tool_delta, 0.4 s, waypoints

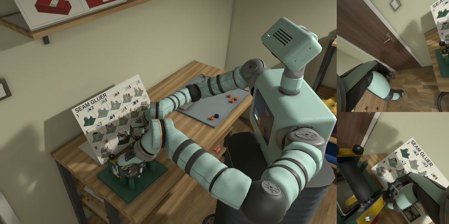R -138 834 897, 0 100 0, -88 0 48, 19, tips 12 23 104, 20 55 105, 6 54 105. L -118 645 527, 0 100 0, 100 0 4, 21, tips 13 -16 104, 13 -62 105, 5 -37 62. Base. Camera 992, 0 61 79, 100 0 0

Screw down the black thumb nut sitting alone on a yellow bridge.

R501500500500500487502t500499500i500501500m500501500 L500500500500500500499t500500500i500500500m500500500 B500500500
